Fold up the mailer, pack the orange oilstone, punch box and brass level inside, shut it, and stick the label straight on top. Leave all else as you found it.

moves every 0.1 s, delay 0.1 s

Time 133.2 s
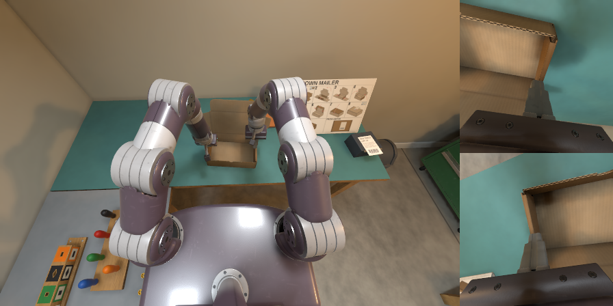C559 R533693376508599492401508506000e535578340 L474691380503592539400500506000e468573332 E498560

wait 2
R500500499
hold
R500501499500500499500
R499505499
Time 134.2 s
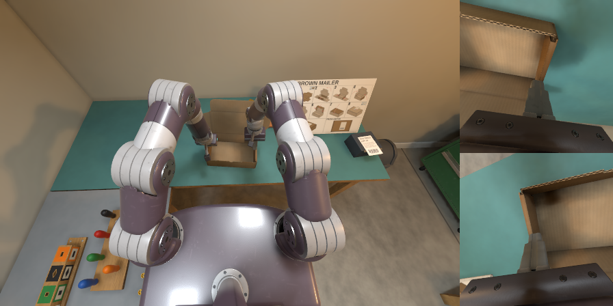C559 R533697376510599492401510506000e534581341 L475691381503592539400500506000e468574332 E498560

R500515499
R500515499
hold
hold
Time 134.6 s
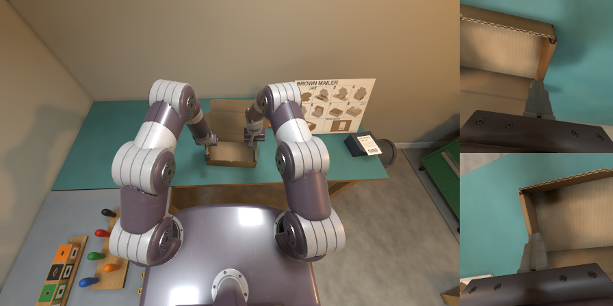C559 R533698378511599494401511507000e534583344 L475691382503592539400500506000e468574334 E498560

R500514499
hold
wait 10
R500511499
R501498499498500503500
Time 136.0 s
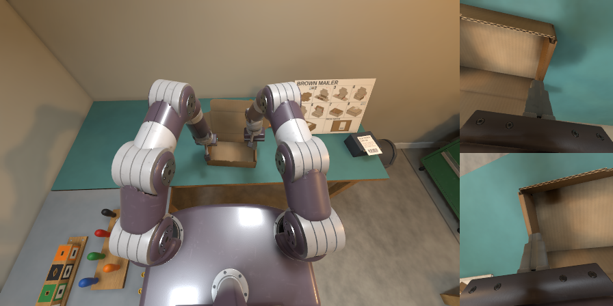C559 R533698378511599494401511507000e534583344 L475690382503592539400500506000e468574334 E498560

R502485498
R502485498
hold
R500497497501500501500
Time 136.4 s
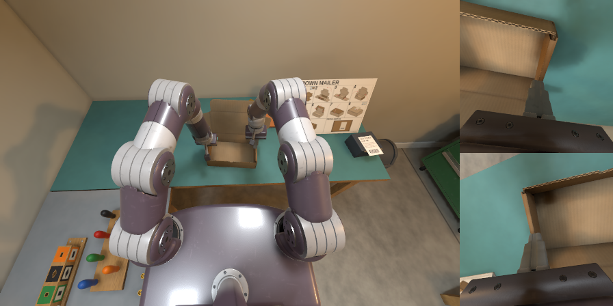C559 R533693376509599492401509507000e535579340 L474691381502592539400500506000e468574332 E498560

hold
hold
R520492500502503500540 L489489484496499501500
R541485500504507501540 L477478467492498502500
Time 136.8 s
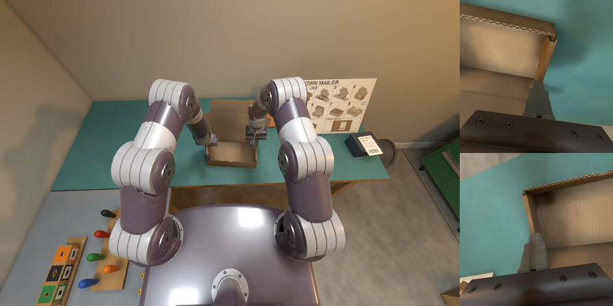C559 R534693376508599493401508507000e535578340 L474690380502592538400500506000e468574332 E498560

R555490499506510502540 L470479454489497502500
R562501499507512501540 L466488447487497502500
R564507501507512501532 L465494445486497502500
R565507502507512501500 L464496445486497501500
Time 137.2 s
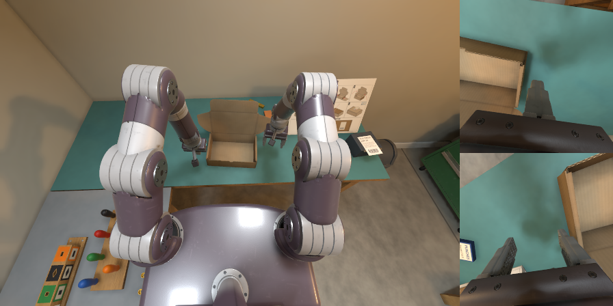C559 R558691377505600501403505523078e550573339 L461683361499597523400498503000e461562328 E498560

R566507502508512499500 L465496446487497499500
R566506501508512498500 L467495448488497499500
R566506500508512497500 L470496451490497499500
R566506500507512497500 L475497458492497499500
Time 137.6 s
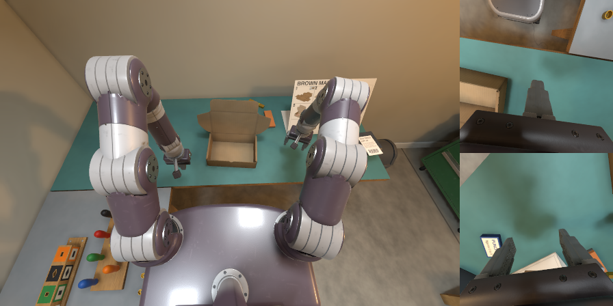C559 R585694378506599511408501540078e568576337 L447680340499600506400500499000e450555325 E498560

R563506501507511497500 L485499473
R560506501506510497500
R554505500505507497500
R546504500503504498500
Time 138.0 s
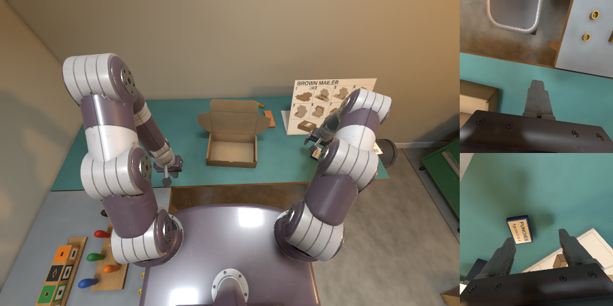C559 R612697378511598518416500554078e583582333 L442679332500600500400500497000e444553322 E498560

R528502500
R510500499501501499500
hold
hold
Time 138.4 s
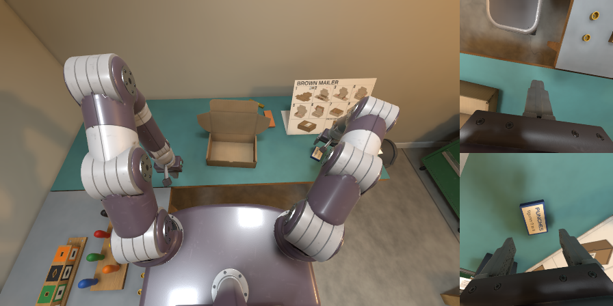C559 R621698378513597520417499556078e589586331 L442679332500600500400500497000e444553322 E498560

hold
hold
R499499500 L499500498
hold
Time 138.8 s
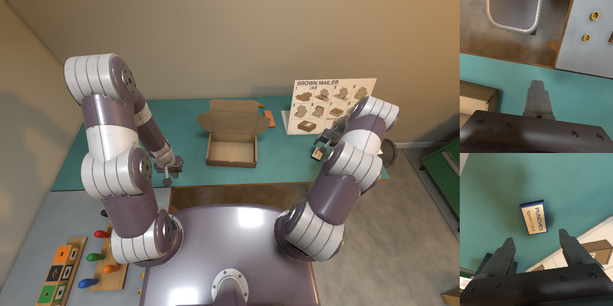C559 R621698378513597520417500556078e590586331 L442679332500600500400500497000e444553322 E498560

R498498499 L499500498
hold
hold
R500499499
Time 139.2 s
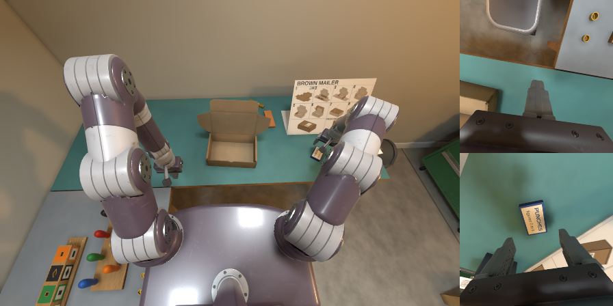C559 R621698378513597520417500556078e589586331 L442679331500600500400500497000e444553322 E498560

R500508499
R500524500
R500531500
R500528500
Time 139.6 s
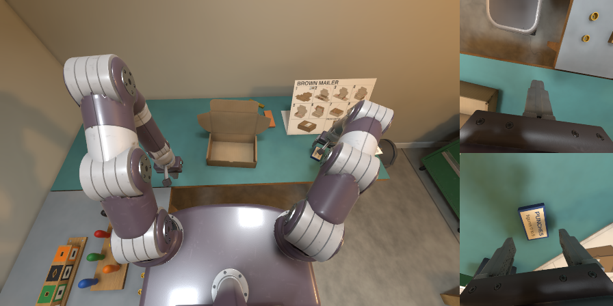C559 R621704379513597520417500556078e590590332 L442679331500600500400500497000e444553322 E498560

R500522499
R500519499
R499514499
R499506499
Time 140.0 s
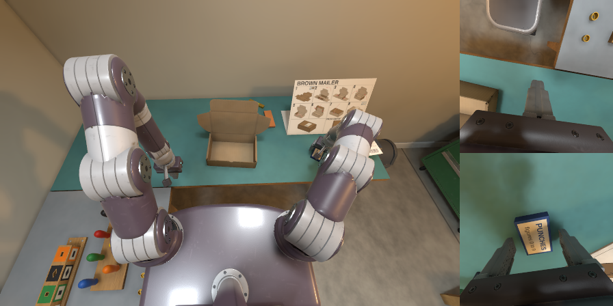C559 R621714378513597520417500556078e591600333 L442679331500600500400500497000e444553322 E498560

hold
hold
R499499499500500500492
hold
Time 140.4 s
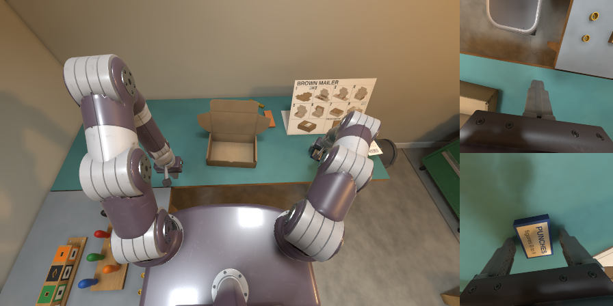C559 R621715378513597520417500556077e591601333 L442679331500600500400500497000e444553322 E498560

R500499499500500500492
R500498499
R499498499500500500492
hold
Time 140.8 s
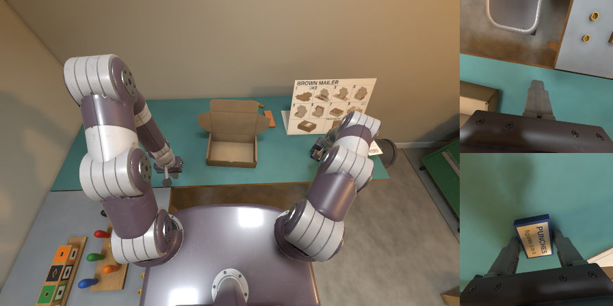C559 R621715378513597520417500556054e591601333 L442679331500600500400500497000e444553322 E498560

R499499499500500500492
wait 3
R500499499500500500492
hold
hold
R499487500
